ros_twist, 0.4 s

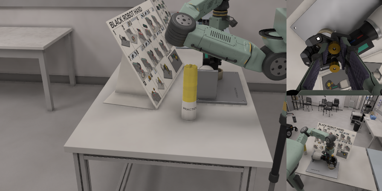R 411 -297 175, 1 -1 -100, 61 79 0, 24. Base. Camera 512 1155 609, 15 -89 -43, -99 -16 -2

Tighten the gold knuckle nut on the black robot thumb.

twist: {linear: {x: 0.001, y: -0.001, z: 0.000}, angular: {x: 0.00, y: 0.01, z: -0.65}}
gripper: {position: 0.000}
cmd_vel: {linear: {x: 0.000, y: 0.000}, angular: {z: 0.000}}
